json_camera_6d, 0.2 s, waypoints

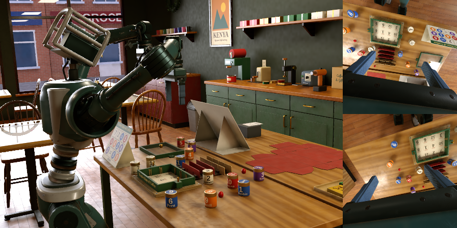R 15 -54 1478, 4 98 18, -40 -14 90, 110. L -115 -183 1782, 4 98 18, -41 -14 90, 110. Base. Camera 621, -4 -98 -18
{"right": {"position": [0.015, -0.054, 1.478], "rotation": [-0.914, 0.108, -0.392, -0.404, -0.144, 0.903], "gripper": 0.110}, "left": {"position": [-0.115, -0.183, 1.782], "rotation": [-0.913, 0.111, -0.392, -0.405, -0.144, 0.903], "gripper": 0.110}, "base": [0.000, 0.000, 0.000]}

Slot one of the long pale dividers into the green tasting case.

{"right": {"position": [0.013, -0.055, 1.478], "rotation": [-0.914, 0.111, -0.391, -0.404, -0.144, 0.903], "gripper": 0.110}, "left": {"position": [-0.117, -0.184, 1.782], "rotation": [-0.913, 0.113, -0.392, -0.405, -0.144, 0.903], "gripper": 0.110}, "base": [0.049, -0.002, 0.016]}
